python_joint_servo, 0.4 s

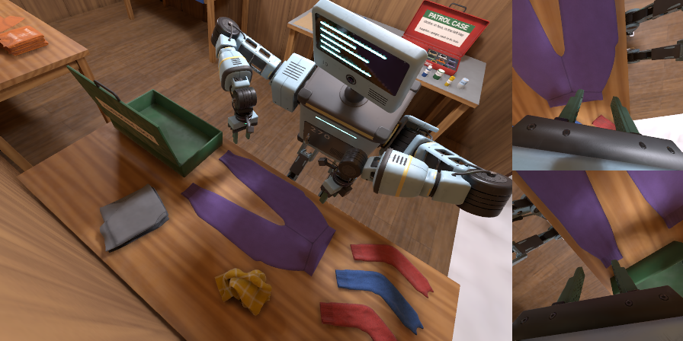R joints 5 114 27 140 107 -74 -9, 326 -311 178, -1 1 -100, 92 -39 -1, 50. L joints 150 33 -112 130 -70 71 -25, 354 115 185, 0 0 -100, -92 40 0, 50. Torso joints 403. Base. Camera 923 78 941, -53 -26 -81, -57 81 11
right.servo_j([0.080, 1.984, 0.463, 2.450, 1.860, -1.299, -0.154])
right.gripper.move(0.050)
left.servo_j([2.614, 0.569, -1.958, 2.268, -1.224, 1.237, -0.434])
left.gripper.move(0.050)
torso.move(0.403)
base.move(0.000, 0.000, 0.000)

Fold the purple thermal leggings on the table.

right.servo_j([-0.011, 1.944, 0.404, 2.494, 1.698, -1.239, -0.326])
right.gripper.move(0.041)
left.servo_j([2.566, 0.563, -2.067, 2.337, -1.365, 1.138, -0.139])
left.gripper.move(0.041)
